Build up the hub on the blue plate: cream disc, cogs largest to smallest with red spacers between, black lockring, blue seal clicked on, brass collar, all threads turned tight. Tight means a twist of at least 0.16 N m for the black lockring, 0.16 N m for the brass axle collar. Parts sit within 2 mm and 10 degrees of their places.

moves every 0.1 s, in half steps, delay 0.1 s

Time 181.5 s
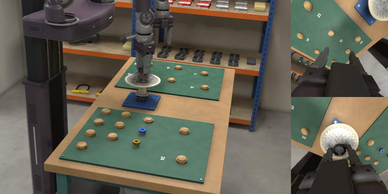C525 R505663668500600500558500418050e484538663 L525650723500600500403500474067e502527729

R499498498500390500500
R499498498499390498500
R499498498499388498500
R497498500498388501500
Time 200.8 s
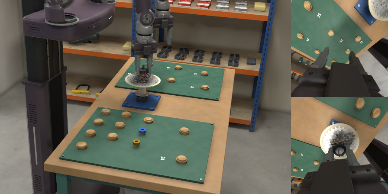C525 R505663668500600500407500463040e483539663 L525650723500600500403500474067e502527729

hold
hold
R497498500500520500500
R497498500500540500500
R497498500500534500500
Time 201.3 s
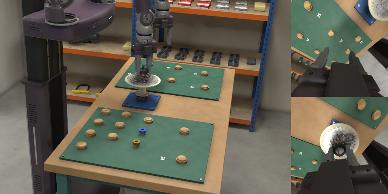C525 R505663668499600500405500470040e483539663 L525650723500600500403500474067e502527729

hold
hold
R499498498500504500514
hold
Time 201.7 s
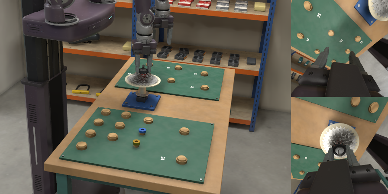C525 R505663668499600500402499479040e483539663 L525650723500600500403500474067e502527729

hold
hold
R497496500
R497482500
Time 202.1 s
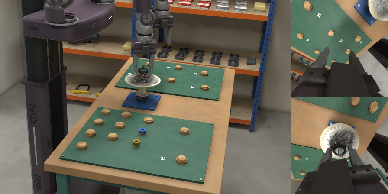C525 R505663668499600500402499481054e483539663 L525650723500600500403500474067e502527729

R497466500502500499489
R496452495
R495448488500496500500
R498462476498478501500
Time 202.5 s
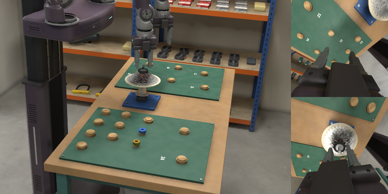C525 R505657667500600501402500481043e480534662 L525650723500600500403500474067e502527729

R498482463498456501500
R498502444500440500500
R498516432499430498500
R497526427499424498500
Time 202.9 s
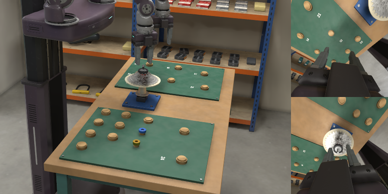C525 R505653658500600501414500448043e478531654 L525650723500600500403500474067e502527729

R497534430498424501500
R497540430498424501500
R498542429499424498500
R498540426499424498500
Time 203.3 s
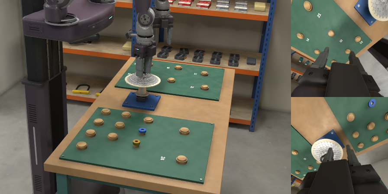C525 R505659645499600501449500414043e482536646 L525650723500600500403500474067e502527729

R498540426497424500500
R498542426497424500500
R497542427499424498500
R497542427499424498500
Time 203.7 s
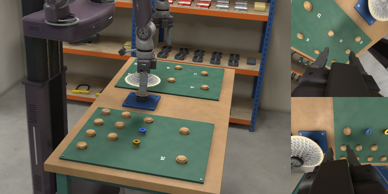C525 R505668629499600501502501400043e485544634 L525650723500600500403500474067e502527729

R498542426497424500500
R498542426497424500500
R500540428497424500500
R499540430499426498500
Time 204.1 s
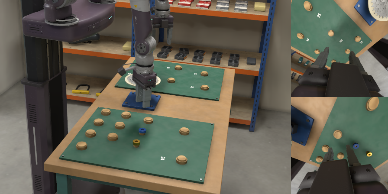C525 R505678614499600501555501416043e486553622 L525650723500600500403500474067e502527729

R498538432499428498500
R498532442497438500500
R499526454497450500500
R500518472499468498500
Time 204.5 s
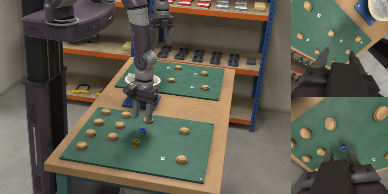C525 R505686600499600501589501454043e485562612 L525650723500600500403500474067e502527729

R498512486499484498500
R499504493
hold
hold
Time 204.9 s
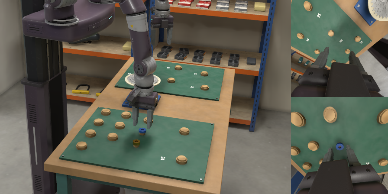C525 R506689596500600500595500469043e484565610 L525650723500600500403500474067e502527729

R498500501
hold
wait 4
R500496503
hold
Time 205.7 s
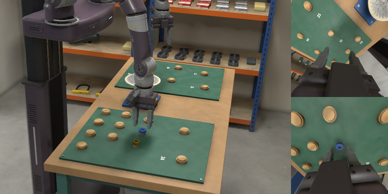C525 R506689595500600500595500469043e484566610 L525650723500600500403500474067e502527729

hold
hold
R497510503
R498520504
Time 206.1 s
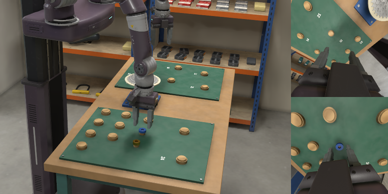C525 R506689596500600500595500469043e484565610 L525650723500600500403500474067e502527729

R500522503
R500518500
hold
R498502501
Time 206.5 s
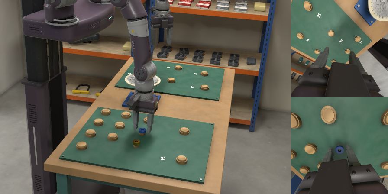C525 R506694596500600500595500469043e485570609 L525650723500600500403500474067e502527729

hold
R498498501499498498473
hold
R498498501500500500500
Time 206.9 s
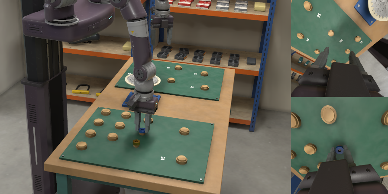C525 R506694596500600500595500469027e485570609 L525650723500600500403500474067e502527729

hold
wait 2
R498480501
R498462504
R497452521
